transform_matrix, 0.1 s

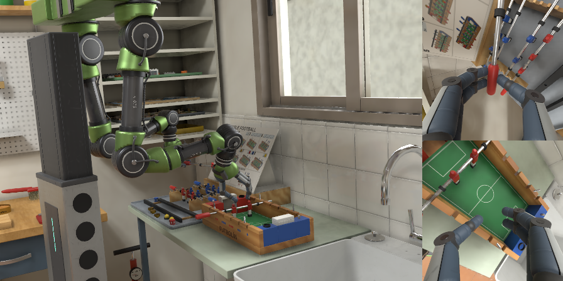R 412 -260 157, 45 -10 -89, 54 -76 36, 33, tips 0 -26 145, 12 24 146, -12 25 146. L 551 290 201, 62 14 -77, -75 -17 -64, 12, tips 0 14 144, 12 -14 146, -12 -15 146. Base. Camera -653 -1521 589, 60 79 -13, 79 -61 -7
right matrix: 0.711 0.538 0.454 0.412 0.640 -0.762 -0.101 -0.260 0.292 0.362 -0.885 0.157; gripper: 0.033; thumb: 0.000 -0.026 0.145; index: 0.012 0.024 0.146; middle: -0.012 0.025 0.146
left matrix: 0.224 -0.750 0.622 0.551 -0.975 -0.174 0.141 0.290 0.003 -0.638 -0.770 0.201; gripper: 0.012; thumb: 0.000 0.014 0.144; index: 0.012 -0.014 0.146; middle: -0.012 -0.015 0.146
base: 0.000 0.000 0.000

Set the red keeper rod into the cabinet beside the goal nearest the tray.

right matrix: 0.711 0.538 0.453 0.412 0.641 -0.761 -0.101 -0.260 0.291 0.362 -0.886 0.157; thumb: 0.000 -0.025 0.146; middle: -0.012 0.024 0.146
left matrix: 0.397 -0.705 0.587 0.517 -0.918 -0.313 0.245 0.231 0.011 -0.637 -0.771 0.203; gripper: 0.000; thumb: 0.000 -0.005 0.135; index: 0.012 0.002 0.139; middle: -0.012 0.003 0.139
